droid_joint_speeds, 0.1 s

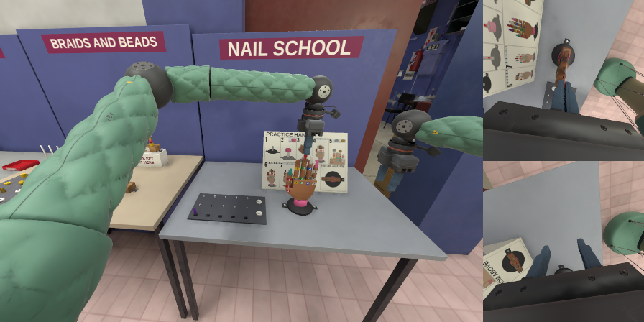R joints 107 47 -101 97 -79 90 -56, 811 -265 181, 0 0 -100, -97 -25 0, 53. L joints 117 25 -105 92 114 -86 -10, 791 14 273, 0 0 -100, -96 -30 0, 1. Torso joints 488. Camera 144 31 521, 84 32 -44, 35 -94 0

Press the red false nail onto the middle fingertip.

[0.00, 0.00, 0.00, 0.00, 0.00, 0.00, 0.00, 0.52, -0.05, 0.01, -0.01, 0.01, -0.04, 0.03, 0.00, 1.00, 0.001]
